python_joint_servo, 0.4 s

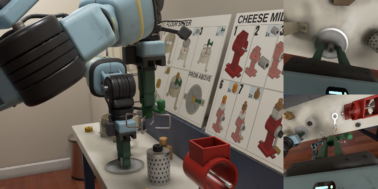R joints 150 60 -96 105 -69 106 -132, 454 -328 240, 0 1 -100, -2 -100 -1, 20. L joints 125 -3 -102 82 -82 80 -97, 461 -90 23, 0 1 -100, 0 -100 -1, 42. Torso joints 382. Base. Camera 207 -1016 388, 32 93 -19, 94 -33 -5
right.servo_j([2.618, 1.043, -1.671, 1.825, -1.196, 1.852, -2.299])
right.gripper.move(0.020)
left.servo_j([2.187, -0.052, -1.773, 1.429, -1.424, 1.390, -1.686])
left.gripper.move(0.042)
torso.move(0.382)
base.move(0.000, 0.000, 0.000)

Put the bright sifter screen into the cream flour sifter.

right.gripper.move(0.000)
left.gripper.move(0.001)
